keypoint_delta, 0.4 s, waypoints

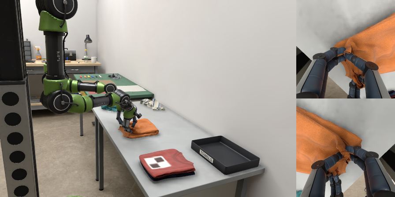R -78 534 1222, 4 99 10, -58 10 -81, 0, tips 0 -9 142, 12 8 144, -12 8 145. L -121 535 1323, 9 100 -3, 99 -10 -12, 0, tips 0 6 143, 12 -8 145, -12 -7 145. Base. Camera 1372, 1 27 96, 100 -5 0

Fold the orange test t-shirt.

R501507501497500494497499494t500506497i500496498m500495498 L508507499495500501495499501t500494497i500506498m500505498 B500500500
